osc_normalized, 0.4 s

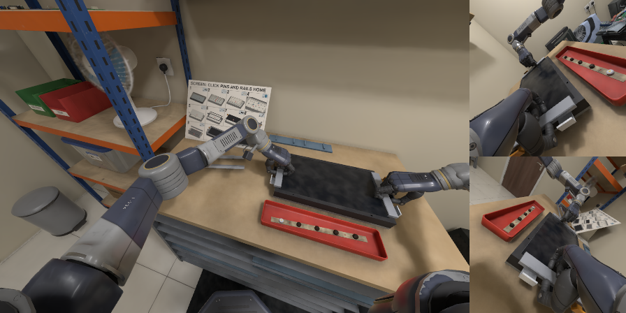R 392 -526 41, 6 13 -99, 33 93 15, 12, tips 19 29 105, 19 66 106, 6 45 63, -10 43 56, -22 42 51. L 517 -194 42, -3 -19 -98, 35 92 -18, 12, tips 17 -28 105, 17 -66 107, 6 -45 63, -10 -43 56, -22 -42 51. Base. Camera 111 -1 517, 74 -2 -68, -3 -100 0

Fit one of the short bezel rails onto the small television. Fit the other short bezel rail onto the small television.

[0.008, 0.006, 0.062, 0.000, 0.000, 0.000, 1.00, -0.006, -0.061, 0.038, -0.011, 0.050, 0.038, 0.000, 0.000, 0.000, 0.000, 0.000, 0.000, 0.000, 0.000, 0.000, 0.000, -0.013, 0.068, 0.000, 0.000, 0.000, 1.00, -0.011, 0.055, 0.038, -0.016, -0.050, 0.042, 0.000, 0.000, 0.000, 0.000, 0.000, 0.000, 0.000, 0.000, 0.000, -0.001, 0.000, -0.001]
